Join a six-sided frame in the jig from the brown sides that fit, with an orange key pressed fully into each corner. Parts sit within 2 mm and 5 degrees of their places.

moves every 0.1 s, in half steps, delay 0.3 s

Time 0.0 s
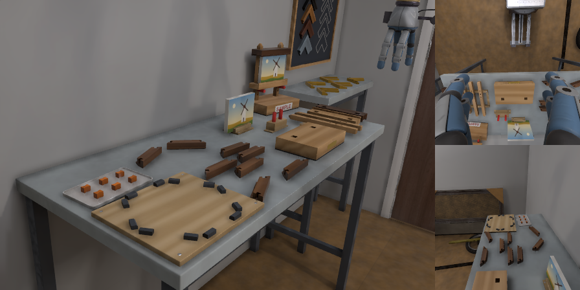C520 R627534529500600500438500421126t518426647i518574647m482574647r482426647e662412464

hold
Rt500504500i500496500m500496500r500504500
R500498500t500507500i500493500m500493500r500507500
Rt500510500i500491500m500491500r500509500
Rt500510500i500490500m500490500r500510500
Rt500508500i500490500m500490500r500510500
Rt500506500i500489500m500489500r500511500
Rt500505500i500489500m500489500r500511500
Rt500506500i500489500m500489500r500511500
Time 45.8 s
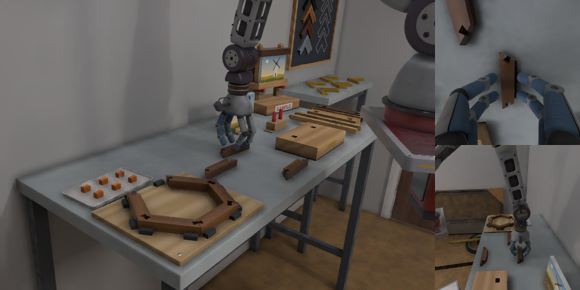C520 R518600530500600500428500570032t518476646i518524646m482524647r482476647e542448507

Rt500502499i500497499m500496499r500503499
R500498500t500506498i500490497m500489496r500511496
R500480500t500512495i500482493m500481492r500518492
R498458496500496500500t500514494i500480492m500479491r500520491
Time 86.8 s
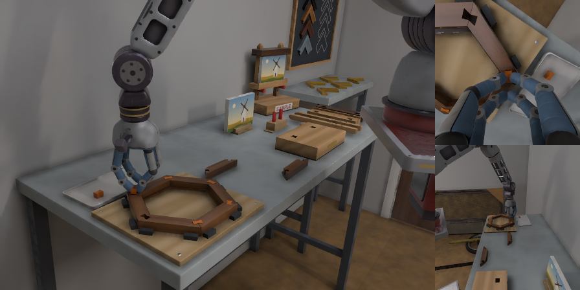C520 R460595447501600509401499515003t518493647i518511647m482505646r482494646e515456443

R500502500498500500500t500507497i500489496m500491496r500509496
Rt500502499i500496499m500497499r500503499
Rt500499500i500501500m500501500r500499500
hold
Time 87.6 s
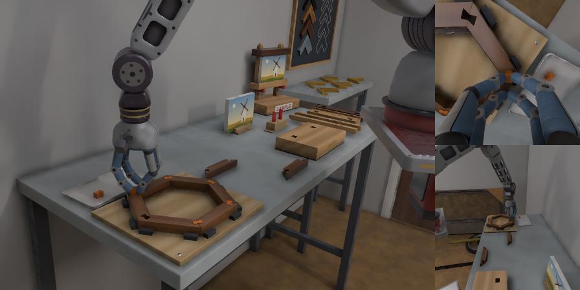C520 R460595447501600508401499515005t518492647i518513647m482507646r482493646e515456444

Rt500493500m500506500r500495500
Ri500506500r500496500
Rt500500499
Rt500500499i500505500m500502500r500497500
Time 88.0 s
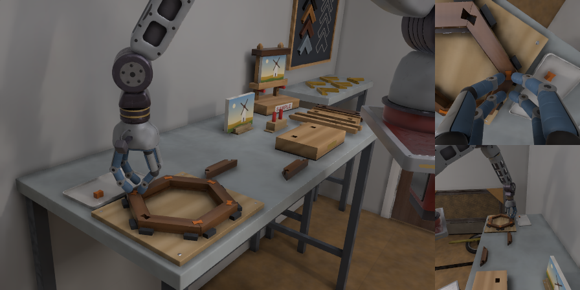C520 R460595447501600508401500515013t518487647i518515646m482511646r482489646e515456444

R498494502t500498500i500507500m500504500r500495500
R494482502500502500500m500504500
R476478506500512500500i500501500
R451484515500528500500i500496500
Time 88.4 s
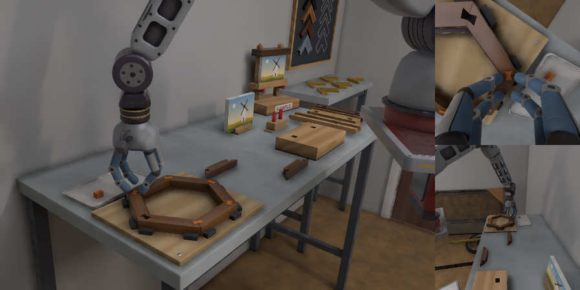C520 R460595447501600508401500515020t518485646i518520646m482514646r482485646e515456443

R434494522500540498500i500495500
R428500521500544500500i500495500
R435508520502542500500
R447516517502536500500
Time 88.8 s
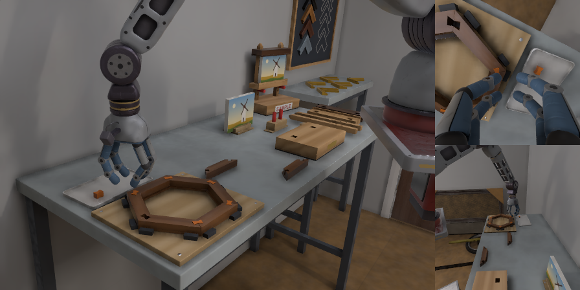C520 R453592449502600508404500528024t518483647i518522646m482518646r482482646e515457445

R465524510500524500500
R482530505500514500500
R494524504
R498512502
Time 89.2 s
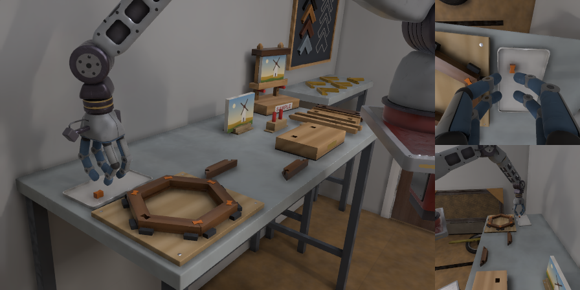C520 R441594453505600507416500554020t518483647i518518646m482518646r482482646e510468447

hold
hold
hold
R500508500
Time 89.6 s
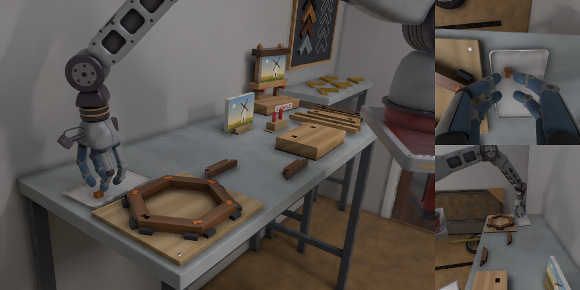C520 R440598454505600507418500557020t518482647i518518646m482518646r482482646e508473448

R500516500t500502500i500499500m500499500r500501500
R500522500t500505500i500496500m500495500r500504500
R500518500
Rt500505500i500496500m500495500r500504500
R500504500t500505500i500496500m500495500r500504500
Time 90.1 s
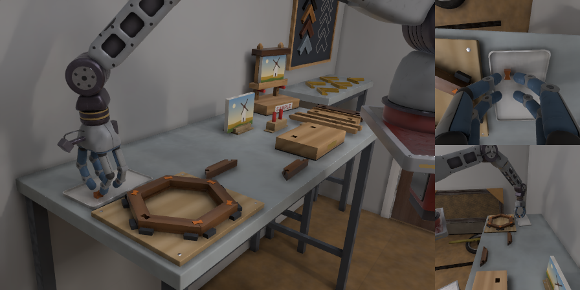C520 R440600454505600507418500557018t518484647i518518646m482517646r482482646e508475448

Rt500505500i500496500m500495500r500504500
Rt500505500i500496500m500495500r500504500
R500496500t500499500i500501500m500495500r500504500
R502482498500498500500t500499500m500495500r500504500
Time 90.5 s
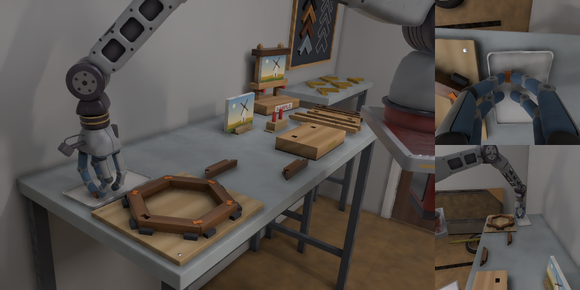C520 R440602454505600507418500557007t518490647i518513646m482511647r482487646e507476448

R502464496500494500500r500504500
R509452491500478500500r500505500
R515450481500458500500t500504499i500496499m500496498r500503499
R526458468500444500500t500507497i500491497m500490495r500508496
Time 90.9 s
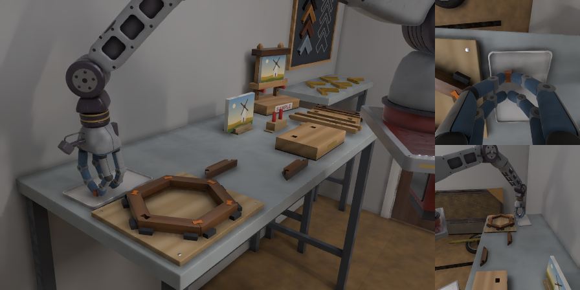C520 R440600453505600507417500556007t518490647i518514647m482506647r482491647e508475448

R535468458500436498500t500510496i500486495m500485493r500513494
R541480453500432498500m500486493r500513493
R543488449500430500500t500509496i500487495r500513494
R543496449500430500500
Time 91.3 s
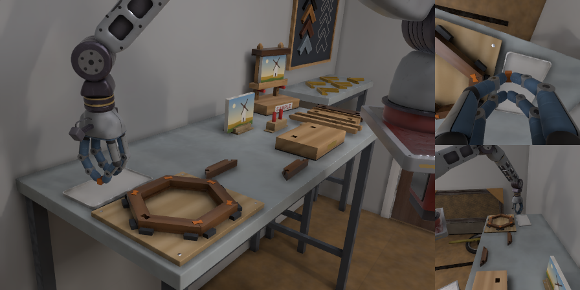C520 R444590448502600508404500528004t518492646i518512646m482505646r482493646e511465445

R543498449500430500500
R543500449500430498500
R544502447498430498500
R543506449498430500500
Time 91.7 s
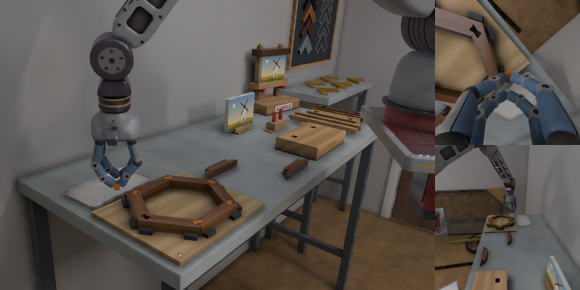C520 R452588438498600509403500478003t518493646i518512646m482504646r482493646e516456439

R543508451500436500500
R535512458500454500500
R522516471500474500500
R511516487
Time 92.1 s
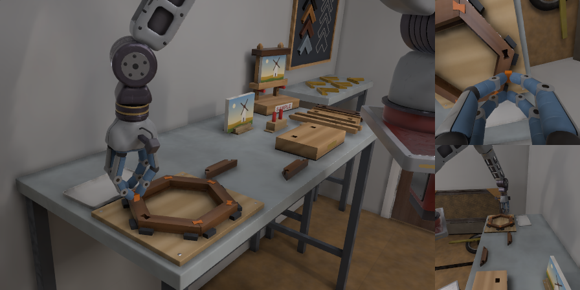C520 R461589427494600506425500433003t518493646i518512646m482504646r482493646e520450433

R504512494
R500508500
hold
hold
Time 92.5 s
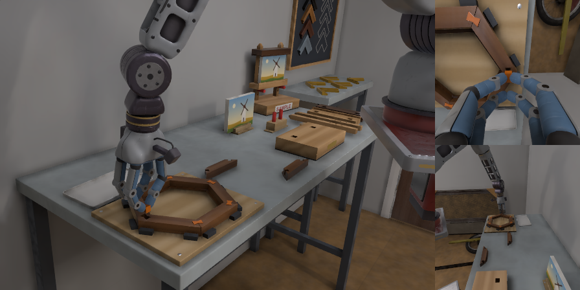C520 R465592422493600506438500422003t518493646i518512646m482504646r482493646e521450428

hold
R500502500
R500506502500498500500
R500510502
R500510502
R500510500
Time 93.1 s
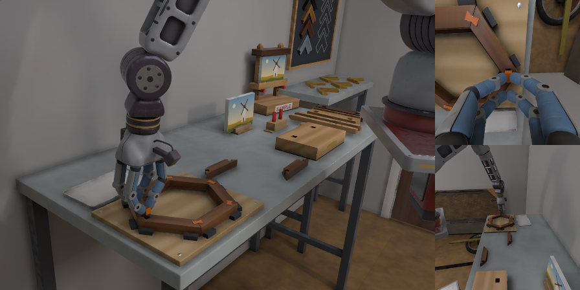C520 R465593422493600506437500422003t518493646i518512646m482504646r482493646e520451428

R500510500
hold
hold
hold
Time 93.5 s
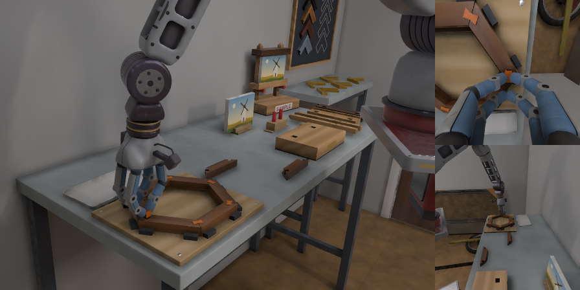C520 R465595422493600505438500421003t518493646i518512646m482504646r482493646e519452428

hold
Rt500504498i500493497m500493497r500506497
R498500500498500498500t500499500i500499500m500499500r500501500
Ri500501500m500501500r500499500
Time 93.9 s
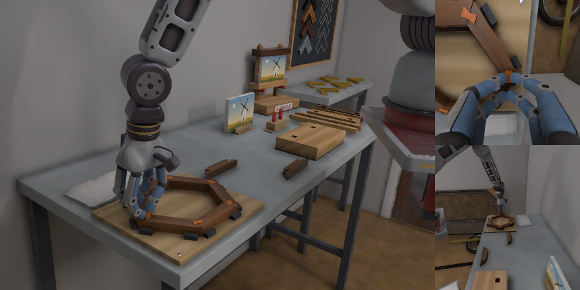C520 R465595422493600505438500421003t518493646i518512646m482504646r482493646e519453428

hold
Rt500500499i500501500m500501500r500499500
Rt500499500i500501500
Rt500495500i500505500m500505500r500496500
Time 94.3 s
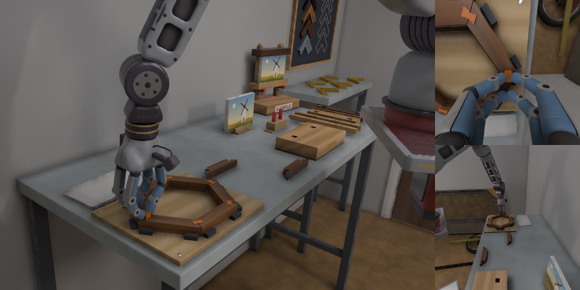C520 R465595422494600505438500421006t518491647i518513647m482506647r482491647e519453429

Rt500495500i500505500m500508500r500495500
Ri500503500
hold
R500498500
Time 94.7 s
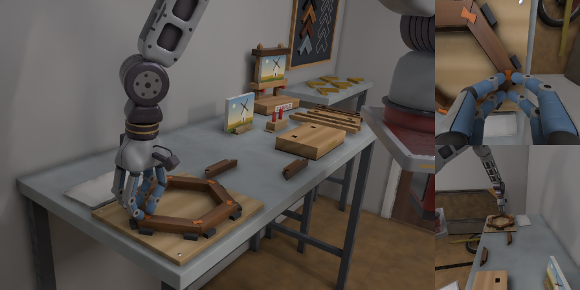C520 R465595422494600505438500421012t518488647i518516647m482508647r482489647e519453429

R502492500
R504484498i500499500
R506482494496500496500i500498500
R511484491495500492500i500497500
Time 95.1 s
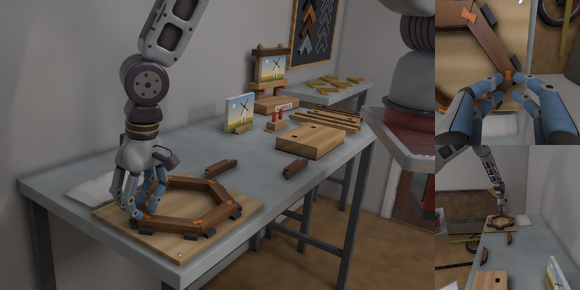C520 R465595422494600505438500421016t518486646i518518647m482514647r482486647e519453429

R513490489495500492500
R515494487494500494500
Ri500499500
R504498498498500498500
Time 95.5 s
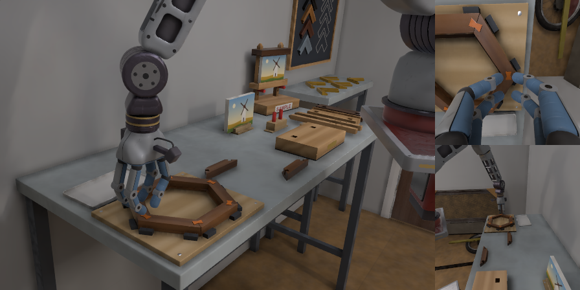C520 R467592421498600502438500421014t518486646i518516647m482514647r482486647e520451429

hold
hold
hold
Rt500503502i500499502m500499502r500501502
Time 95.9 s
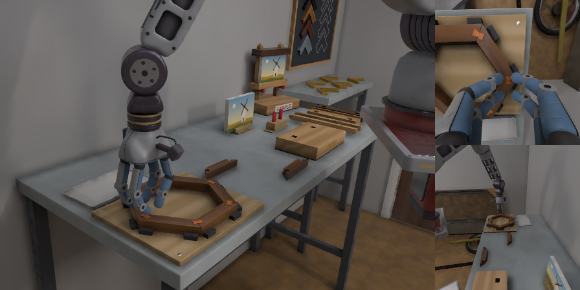C520 R469591419500600500438500421013t518486646i518514647m482514647r482486647e521450429

Rt500526499i500497505m500503506r500496506
Rt500545490i500495508m500496507r500504506
Rt500546484i500500507m500496506r500506506
Rt500533483i500493502m500493502r500507503
Rt500522486i500487499r500505500
Rt500512491i500485499m500496500r500503500
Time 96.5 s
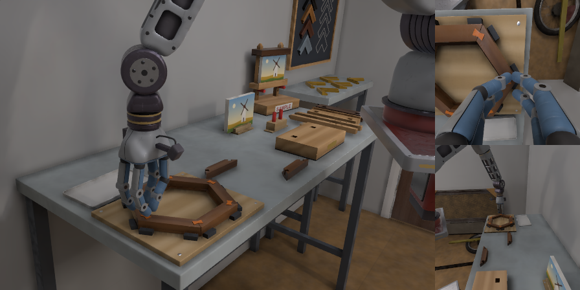C520 R469591419500600500438500421000t518507648i518518653m482516653r482483652e521450429

Rt498505495i500482497m500495497r500504497
Rt493496499i500474484m500494485r500505486
Rt487486502i500479466m500498467r500503467
Rt484480501i500485457m500501459r500496459
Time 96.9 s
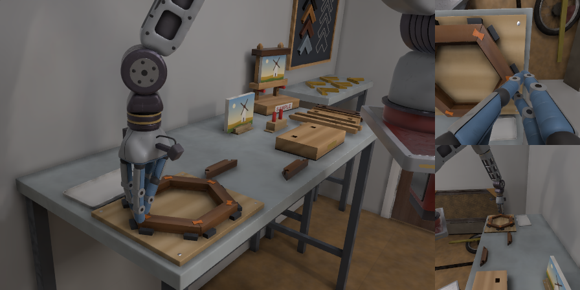C520 R469591419500600500438500421000t518522645i518531658m482510655r482490655e521450429

Rt489482501i500491462m500504470r500495467
Rt495492499i500502483m500504486r500497485
Ri500505497r500498497
Rt500502499i500502497m500503497r500499497
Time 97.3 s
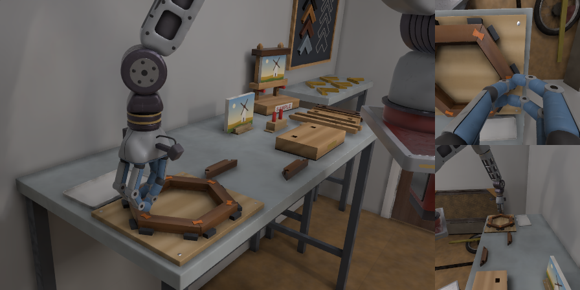C520 R469591419500600500438500421000t505506647i518510629m482506626r482493626e521450429

R500502500m500502496r500499497
R500514500i500499497
R500526500
R500528502t500500501
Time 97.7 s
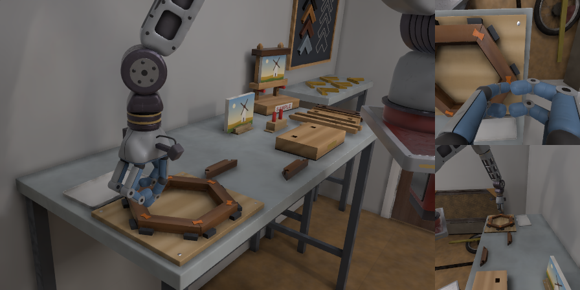C520 R469591419500600500438500421000t500499646i518513612m482510611r482490611e521450429

R502522504i500499499
R504518506t500500501
R504520506t500499501
R502518504t500498502
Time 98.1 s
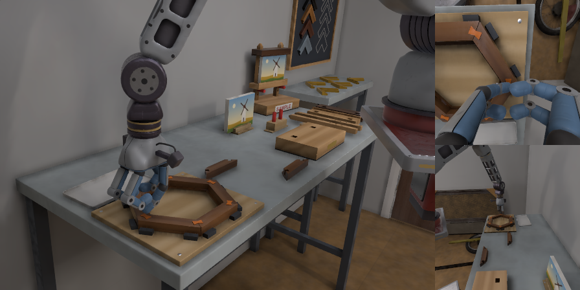C520 R468595419500600500438500421000t500500646i518512609m482511608r482489608e519453429

hold
Rt500495504
Rt500494505
R498514498t500493505
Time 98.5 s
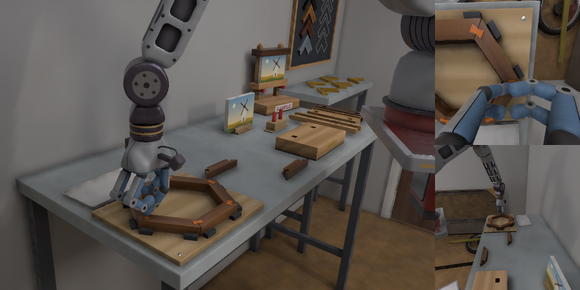C520 R469596421500600500438500421000t501505643i518511608m482511608r482489608e518453429

R496502494t500491506
R495490490t500489506
R503480490t500490505
R514474495t500492503
R538478494t500502498
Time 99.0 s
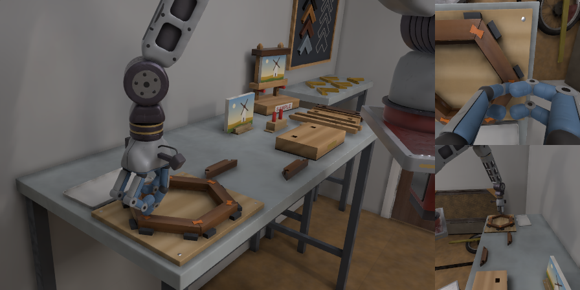C520 R469596420500600500438500421000t500504645i518511608m482511608r482489608e519453429

R563488492t500505497
R583494489t500505497
R591500488
R581506489
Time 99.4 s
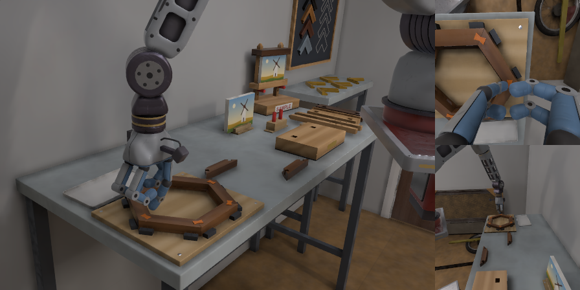C520 R472592419500600500438500421001t500495650i518511608m482511608r482489608e521449428

R561510492t500501500
R534518494
R516522497
R504522502
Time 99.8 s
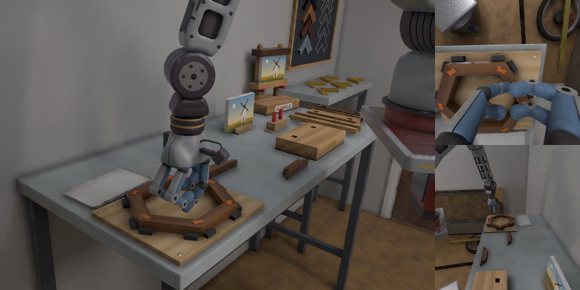C520 R489592416500600500438500421000t500499647i518511608m482511608r482489608e527442425

R504518506
R502518506
R502522506t500497501
hold
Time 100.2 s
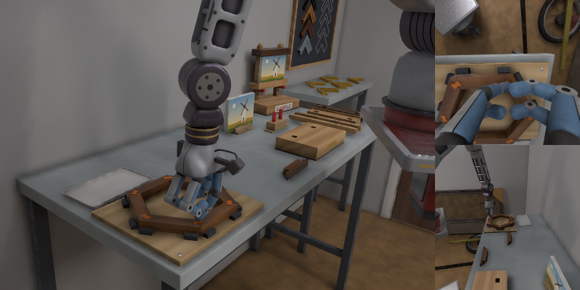C520 R494595415500600500438500421000t500501647i518511608m482511608r482489608e526444424

hold
hold
R494502494t500491505
R493488492
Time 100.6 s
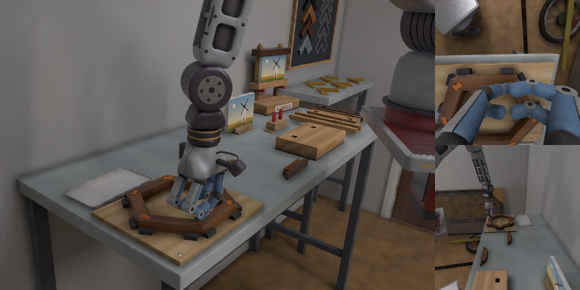C520 R495597417500600500438500421000t501506643i518511608m482511608r482489608e525444424

R498478496t500492505
R507474510
R522478529t500502499
R537486550t500504498
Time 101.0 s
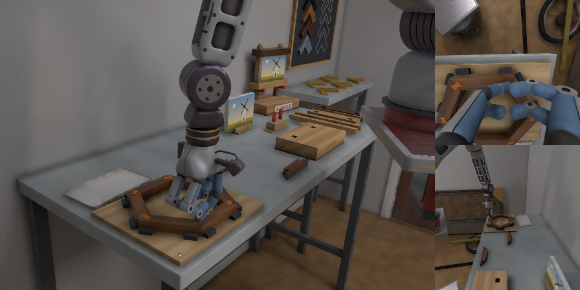C520 R494595416500600500438500421000t500500647i518511608m482511608r482489608e526444424

R552494565
R555500572
R550506565
R539512551
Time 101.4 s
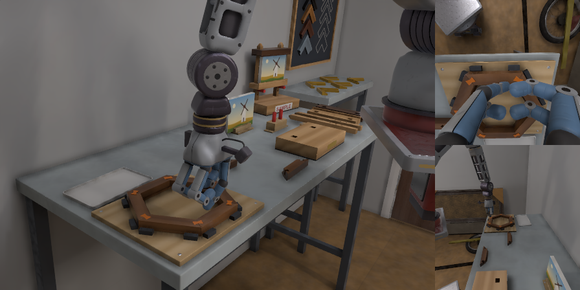C520 R499591421500600500438500421000t501499648i518511608m482511608r482489608e529439428

R522518527
R509522511
R502522504
R502518506
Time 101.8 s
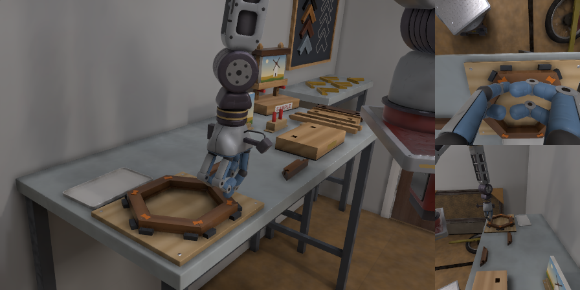C520 R509592434500600500438500421000t500500647i518511608m482511608r482489608e529437436

R502518506
R502520506
Rt500496502
hold
